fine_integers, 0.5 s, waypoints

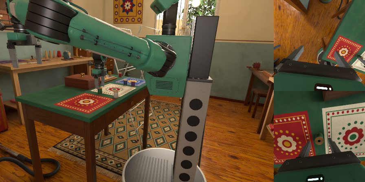R 493 -75 840, 0 0 -100, -17 -99 0, 62. L 620 352 1040, 0 0 -100, 0 -100 0, 110. Base. Camera 26 936 1148, 19 -94 -29, -98 -21 4
49329,-7466,84041,-31296,2603,-53,6202,62021,35189,103988,31404,9,-34,11000,0,0,0

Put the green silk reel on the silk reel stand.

49427,-7595,80155,-31297,2604,-73,6202,62064,35114,104028,31435,5,-33,11000,16,87,3
